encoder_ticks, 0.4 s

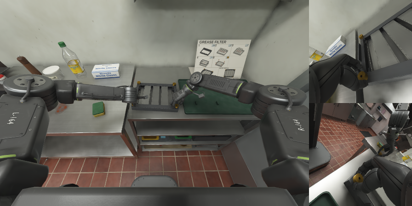R joints 83 37 -104 72 129 -62 -84, 536 -141 56, 0 0 -100, -25 97 0, 20, tips 12 23 104, 20 55 105, 5 55 105, -9 36 47, -18 35 43. L joints 90 33 -115 102 44 -71 105, 556 136 55, 0 0 -100, -95 -33 0, 19, tips 12 -21 105, 20 -52 105, 5 -54 106, -9 -36 47, -18 -35 43. Torso joints 790. Base. Head 0 50. Camera 132 0 575, 63 0 -77, 0 -100 0
2988,2467,869,2872,3514,1347,1088,20,12,23,104,20,55,105,5,55,105,-9,36,47,-18,35,43,3070,2423,739,3214,2550,1243,3246,19,12,-21,105,20,-52,105,5,-54,106,-9,-36,47,-18,-35,43,790,0,0,2048,2048,2622

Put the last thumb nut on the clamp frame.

3051,2539,769,3034,3434,1605,1432,5,13,38,100,19,46,103,5,47,101,-9,36,47,-18,35,43,3106,2490,688,3236,2532,1481,2991,4,15,-37,100,19,-43,102,5,-47,103,-9,-36,47,-18,-35,43,790,0,0,2048,2049,2622
